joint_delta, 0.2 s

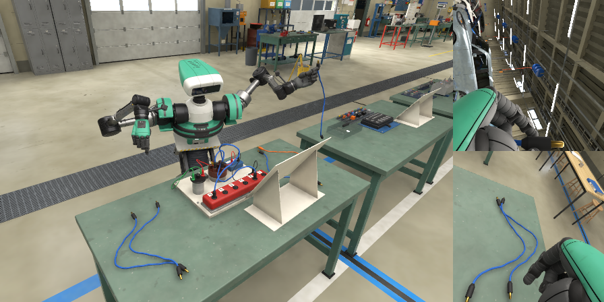R joints 81 76 -32 121 77 -99 44, 466 -324 284, 1 1 -100, 99 -14 1, 16, tips 15 25 124, 16 68 125, 6 44 74, -10 40 66, -21 39 60. L joints 52 136 -27 127 7 -87 -144, 355 560 597, 65 36 67, 48 -88 0, 2, tips 12 -34 124, 19 -58 126, 6 -45 63, -10 -43 55, -22 -42 51. Torso joints 179. Base. Camera 1649 -332 917, -83 27 -48, 29 96 4

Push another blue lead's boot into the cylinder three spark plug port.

R500501500500501500500499t500500500i500500500m500500500r500500500l500500500 L502504506495506508494498t508467484i504532482m500500500r499500500l500500500 B500500500
